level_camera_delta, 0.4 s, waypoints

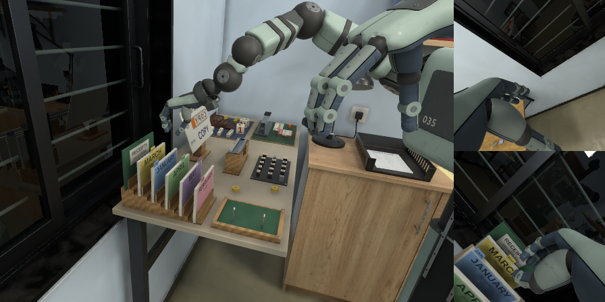R -121 262 711, -22 97 5, -95 -22 21, 16, tips 13 25 104, 18 53 105, 3 55 105, -10 55 102. L 132 70 253, 0 100 0, 99 0 15, 81, tips 13 10 103, 18 -89 104, 3 -89 105, -11 -90 102. Base. Camera 1315, 3 40 92, 100 -8 0

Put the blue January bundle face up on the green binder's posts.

R474532509500505505502t500499501i500502501m500501500r500500500 L500500500 B500500500
